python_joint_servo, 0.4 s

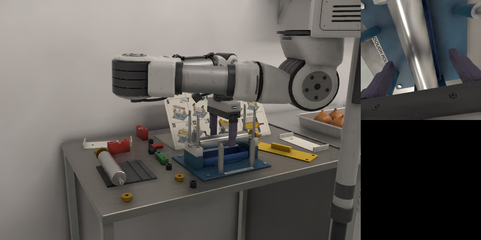R joints -23 92 89 140 -93 -90 19, 457 -227 81, 0 0 -100, 70 -71 0, 91. Torso joints 683. Base. Camera 266 776 400, 30 -92 -25, -95 -31 0
arm.servo_j([-0.409, 1.605, 1.545, 2.437, -1.615, -1.563, 0.333])
arm.gripper.move(0.091)
torso.move(0.683)
base.move(0.000, 0.000, 0.000)

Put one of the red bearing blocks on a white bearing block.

arm.servo_j([-0.459, 1.665, 1.426, 2.332, -1.741, -1.611, 0.277])
torso.move(0.682)
